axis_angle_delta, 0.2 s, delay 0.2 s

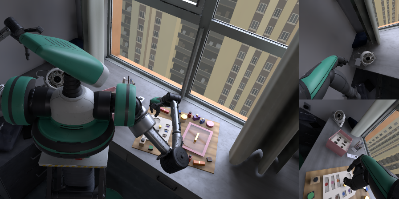R 275 -377 1017, 0 -1 -100, 85 52 0, 9, tips 15 30 124, 15 64 126, 6 44 74, -10 40 66, -21 39 59. L 421 302 1268, 0 0 -100, -98 -17 0, 96, tips 15 12 123, 21 -106 124, 4 -106 125, -13 -107 122, -28 -104 102. Base. Camera -741 -182 2046, 73 -11 -67, -4 -99 13

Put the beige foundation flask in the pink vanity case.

right position: -1.0 0.7 -0.8; rotation: 0.69 0.40 -0.60 2.1; gripper: 1.8; thumb: 0.0 -0.6 0.0; index: 0.0 0.5 0.0; middle: 0.0 0.0 0.0; ring: 0.0 0.0 -0.1; little: 0.0 0.0 0.0
left position: 0.0 0.0 0.0
base: 0.0 0.0 0.0
